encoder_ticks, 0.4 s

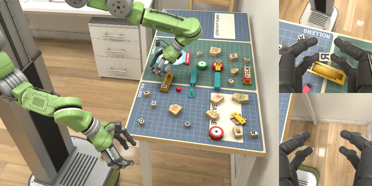R joints 17 -22 27 100 44 -86 84, 512 -246 134, 60 14 -79, 23 -97 0, 57, tips 18 -37 146, 18 36 147, -18 36 147, -18 -36 147. L joints 11 27 37 11 63 -145 -23, 456 250 96, -57 -20 -80, -34 94 1, 30, tips 18 23 147, 18 -23 147, -18 -19 148, -18 17 147. Torso joints 840. Base. Camera 776 -738 916, -28 68 -68, 94 33 -6
2241,1799,2355,3190,2550,1071,3004,57,18,-37,146,18,36,147,-18,36,147,-18,-36,147,2175,2350,2470,2173,2765,399,1783,30,18,23,147,18,-23,147,-18,-19,148,-18,17,147,840,0,0,2048

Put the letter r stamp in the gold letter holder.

2241,1798,2357,3186,2549,1074,3002,57,18,-37,147,18,36,147,-18,36,147,-18,-36,147,2246,2306,2498,2207,2865,469,1982,30,18,23,147,18,-23,147,-18,-11,145,-18,10,145,841,0,0,2048
